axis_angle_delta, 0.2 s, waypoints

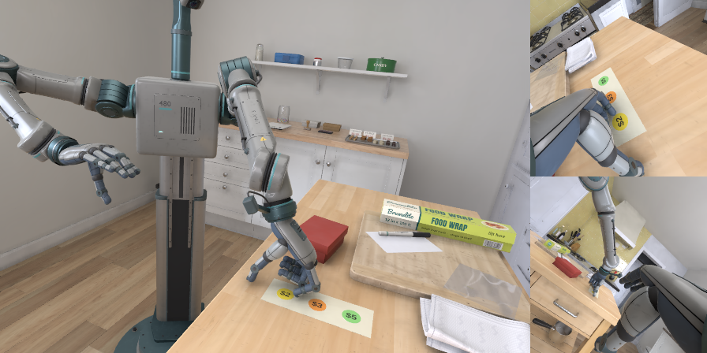R 500 -82 123, 37 60 -71, 37 61 70, 93, tips 15 -10 122, 21 103 119, 4 105 123, -13 105 119, -28 102 98. L 701 246 3, 4 -27 -96, -46 -86 23, 52, tips 16 11 121, 17 -76 105, 6 -36 87, -9 -32 78, -18 -32 70. Camera 1192 103 382, -94 17 -30, 15 98 10

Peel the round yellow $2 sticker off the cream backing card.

right position: 0.1 0.0 0.0; ring: 0.0 0.0 0.0
left position: -0.3 -0.8 -0.2; rotation: 0.29 -0.25 -0.92 0.5; gripper: 5.3; thumb: 0.0 0.0 0.0; index: 0.0 0.0 0.1; middle: 0.0 0.0 0.0; ring: 0.0 0.0 0.0; little: 0.0 0.0 0.0
